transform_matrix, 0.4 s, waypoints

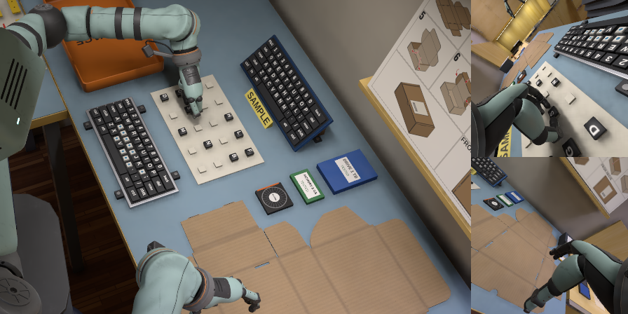R 445 -260 202, 0 0 -100, 100 0 0, 81, tips 13 -10 103, 18 89 104, 3 90 105. L 532 323 9, 1 0 -100, -18 98 0, 12, tips 14 -22 90, 14 -56 92, 5 -36 62. Base. Camera 238 -795 1393, 21 56 -80, 96 -26 7
right matrix: 0.000 1.000 -0.004 0.445 1.000 0.000 0.001 -0.260 0.001 -0.004 -1.000 0.202; gripper: 0.081; thumb: 0.013 -0.010 0.103; index: 0.018 0.089 0.104; middle: 0.003 0.090 0.105
left matrix: -0.984 -0.177 0.005 0.532 -0.177 0.984 -0.001 0.323 -0.005 -0.002 -1.000 0.009; gripper: 0.012; thumb: 0.014 -0.022 0.090; index: 0.014 -0.056 0.092; middle: 0.005 -0.036 0.062
base: 0.000 0.000 0.000

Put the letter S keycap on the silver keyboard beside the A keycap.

left gripper: 0.004; thumb: 0.015 -0.027 0.090; index: 0.015 -0.051 0.092
